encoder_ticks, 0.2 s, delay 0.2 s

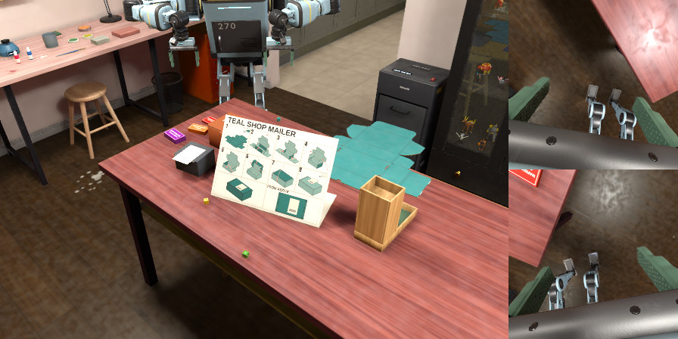R joints 125 48 -95 110 96 -89 61, 480 -226 222, 1 1 -100, 0 -100 -1, 110. L joints 128 46 -100 106 97 -87 59, 496 223 220, 0 0 -100, 0 -100 0, 110. Torso joints 414. Base. Camera 2464 199 1006, -81 -5 -58, -3 100 -3
3465,2600,968,3295,3136,1038,2743,110,3499,2568,916,3248,3153,1060,2720,110,414,0,0,2048

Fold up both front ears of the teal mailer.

3465,2597,967,3293,3136,1037,2743,110,3498,2568,916,3247,3153,1061,2719,110,414,7,69,1948
